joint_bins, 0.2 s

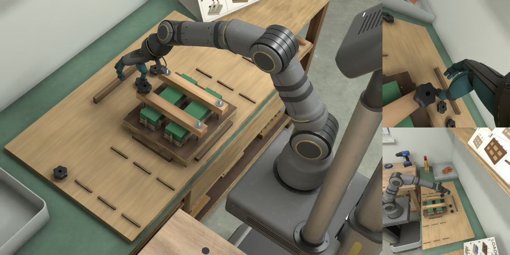R joints -14 27 -14 94 39 30 -50, 583 75 143, 0 -1 -100, 91 41 0, 39, tips 14 19 103, 17 71 105, 3 71 105. Torso joints 494. Base. Camera -167 925 1326, 34 -53 -78, -80 -60 6

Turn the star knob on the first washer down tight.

131 128 128 128 129 129 125 162 126 124 127 128 128 128 128 128 128 128 128 128 128
